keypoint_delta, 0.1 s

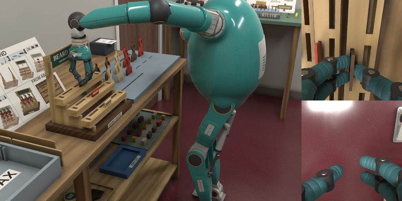R 470 1094 2164, -1 100 2, -38 1 -92, 21, tips 0 -20 146, 12 18 146, -12 18 146. L -276 561 1374, -1 100 0, -93 -1 37, 1, tips 0 10 145, 12 -8 147, -12 -9 146. Base. Camera 1586, 0 43 90, 100 1 0

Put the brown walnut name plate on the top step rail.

R499500500503500504499500496t500500500i500500500m500500500 L500501500495501501506501497t500503500i500497500m500497500
